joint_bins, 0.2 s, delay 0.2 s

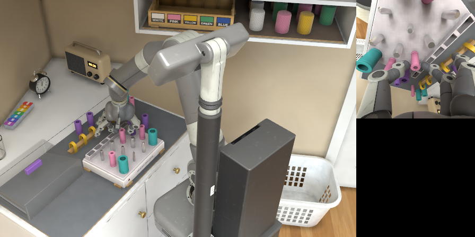R joints 3 14 7 120 -25 42 -42, 567 -7 922, 19 -11 -98, 70 71 6, 29, tips 0 -27 176, 30 96 175, 0 24 178, -30 102 174. Torso joints 683. Base. Camera -505 680 1986, 57 -53 -62, -68 -74 1

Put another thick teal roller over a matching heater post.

134 134 127 108 128 143 111 62 128 125 128 128 133 123 128 131 128 128 132 124 128 128 128 128
